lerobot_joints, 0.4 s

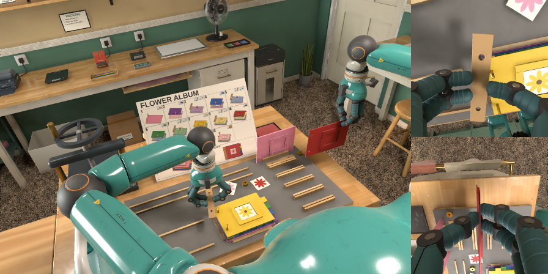R joints 93 91 -64 98 -75 99 32, 444 -390 1084, 1 0 -100, -100 1 -1, 0, tips 0 -7 145, 12 7 146, -12 6 146. L joints 98 55 -76 112 -85 85 -27, 417 101 966, 1 -2 -100, -27 -96 1, 14, tips 0 16 129, 12 -15 130, -12 -15 131. Torso joints 470. Base. Camera -157 262 1638, 78 -23 -59, -35 -93 -10
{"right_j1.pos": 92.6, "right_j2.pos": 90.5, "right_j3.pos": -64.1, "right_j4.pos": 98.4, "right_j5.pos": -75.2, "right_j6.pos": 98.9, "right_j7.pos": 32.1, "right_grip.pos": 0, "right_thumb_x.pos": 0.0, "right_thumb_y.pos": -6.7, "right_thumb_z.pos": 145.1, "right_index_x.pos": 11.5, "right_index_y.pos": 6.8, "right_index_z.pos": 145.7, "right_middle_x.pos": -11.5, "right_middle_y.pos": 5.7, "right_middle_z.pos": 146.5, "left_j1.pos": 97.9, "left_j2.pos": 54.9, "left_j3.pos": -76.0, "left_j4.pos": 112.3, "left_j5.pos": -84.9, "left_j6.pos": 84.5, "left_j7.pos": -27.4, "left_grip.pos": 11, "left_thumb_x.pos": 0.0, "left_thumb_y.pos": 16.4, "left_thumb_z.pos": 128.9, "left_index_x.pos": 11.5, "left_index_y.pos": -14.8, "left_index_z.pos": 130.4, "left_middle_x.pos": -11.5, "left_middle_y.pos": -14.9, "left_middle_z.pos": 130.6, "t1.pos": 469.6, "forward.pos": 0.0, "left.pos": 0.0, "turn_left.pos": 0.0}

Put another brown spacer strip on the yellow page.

{"right_j1.pos": 92.8, "right_j2.pos": 90.7, "right_j3.pos": -63.9, "right_j4.pos": 98.5, "right_j5.pos": -75.1, "right_j6.pos": 99.1, "right_j7.pos": 32.1, "right_grip.pos": 0, "right_thumb_x.pos": 0.0, "right_thumb_y.pos": 13.5, "right_thumb_z.pos": 134.0, "right_index_x.pos": 11.5, "right_index_y.pos": -10.1, "right_index_z.pos": 136.8, "right_middle_x.pos": -11.5, "right_middle_y.pos": -17.2, "right_middle_z.pos": 133.5, "left_j1.pos": 99.0, "left_j2.pos": 51.2, "left_j3.pos": -77.8, "left_j4.pos": 116.5, "left_j5.pos": -85.7, "left_j6.pos": 81.8, "left_j7.pos": -5.3, "left_grip.pos": 0, "left_thumb_x.pos": 0.0, "left_thumb_y.pos": 14.4, "left_thumb_z.pos": 127.6, "left_index_x.pos": 11.5, "left_index_y.pos": -12.4, "left_index_z.pos": 129.4, "left_middle_x.pos": -11.5, "left_middle_y.pos": -13.3, "left_middle_z.pos": 129.3, "t1.pos": 468.8, "forward.pos": -0.1, "left.pos": 0.2, "turn_left.pos": 0.0}
